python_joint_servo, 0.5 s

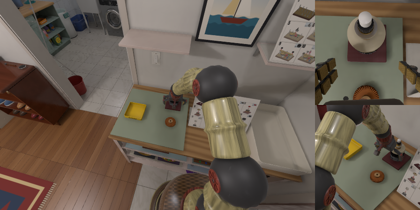R joints -10 19 37 87 -20 17 35, 695 88 954, 37 -4 -93, -11 -99 0, 132. Torso joints 285. Camera 53 196 1769, 60 2 -80, 4 -100 0
arm.servo_j([-0.173, 0.337, 0.640, 1.512, -0.357, 0.301, 0.606])
arm.gripper.move(0.132)
torso.move(0.285)

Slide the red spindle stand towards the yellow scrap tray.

arm.servo_j([-0.144, 0.488, 0.562, 1.365, -0.271, 0.362, 0.489])
arm.gripper.move(0.108)
